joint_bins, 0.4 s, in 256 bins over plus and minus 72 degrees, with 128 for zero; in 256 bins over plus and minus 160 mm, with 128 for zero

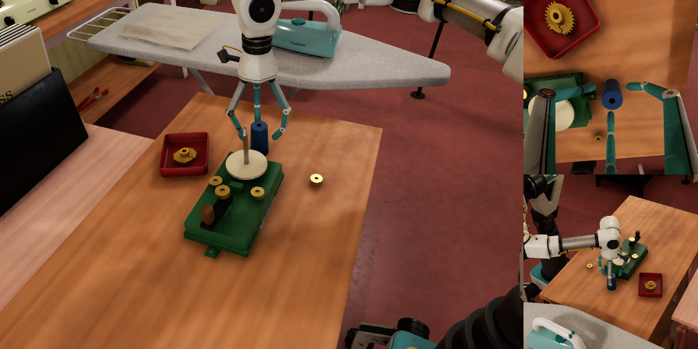R joints 101 45 -90 87 -88 92 -17, 599 -188 66, 0 1 -100, -51 -86 0, 69, tips 0 -40 199, 36 21 200, -35 21 199. Torso joints 244. Camera 286 424 598, 32 -64 -70, -90 -44 -1

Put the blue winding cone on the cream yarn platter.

125 128 127 128 126 125 128 89 128 133 128 123 125 128 133 125 128 128
